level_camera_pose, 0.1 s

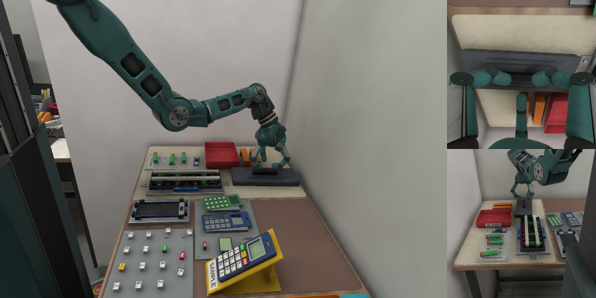R 169 451 751, 0 100 0, -92 0 40, 37, tips 0 -27 137, 23 13 136, -23 14 136. Base. Camera 496, 3 46 89, 100 -5 0
R542613438500600500408500540037t500500500i500500500m500500500 B500500500

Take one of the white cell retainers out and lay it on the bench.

R536611436500600501408499540032t500503499i496498498m504497498
